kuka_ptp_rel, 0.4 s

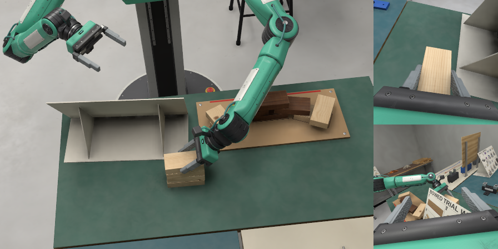R joints 17 42 -6 140 -116 52 5, 507 -164 370, 66 73 -15, 74 -67 -4, 110. L joints 70 21 -81 58 -62 58 -71, 737 16 102, -1 -74 -67, -100 2 -1, 59. Torso joints 671. Base. Camera 1701 -15 1516, -62 3 -79, 12 99 -5

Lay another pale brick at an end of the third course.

L: PTP_REL {A1 0.03, A2 0.26, A3 0.06, A4 0.22, A5 0.01, A6 0.09, A7 0.02}
L: GRIP(48.0)
